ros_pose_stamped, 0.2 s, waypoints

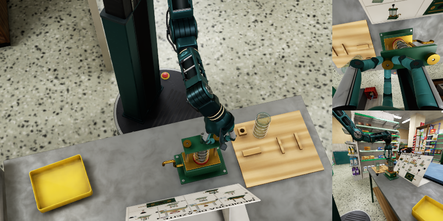R 413 -376 221, 0 0 -100, -100 0 0, 25, tips 0 -21 152, 18 10 152, -18 10 152. Base. Camera 599 -1050 1668, -23 42 -88, 90 42 -4
pose: {position: {x: 0.4133, y: -0.3761, z: 0.2210}, orientation: {x: -0.705, y: 0.709, z: 0.001, w: 0.000}}
gripper: {position: 0.0252}
thumb: {thumb_x: 0.0000, thumb_y: -0.0213, thumb_z: 0.1522}
index: {index_x: 0.0177, index_y: 0.0102, index_z: 0.1517}
middle: {middle_x: -0.0181, middle_y: 0.0105, middle_z: 0.1516}
base: {forward: 0.0000, left: 0.0000, turn_left: 0.000}

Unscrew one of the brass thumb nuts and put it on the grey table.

pose: {position: {x: 0.4133, y: -0.3762, z: 0.2199}, orientation: {x: -0.819, y: 0.574, z: 0.001, w: 0.000}}
gripper: {position: 0.0070}
thumb: {thumb_x: 0.0000, thumb_y: -0.0120, thumb_z: 0.1485}
index: {index_x: 0.0044, index_y: 0.0025, index_z: 0.1452}
middle: {middle_x: -0.0067, middle_y: 0.0037, middle_z: 0.1460}
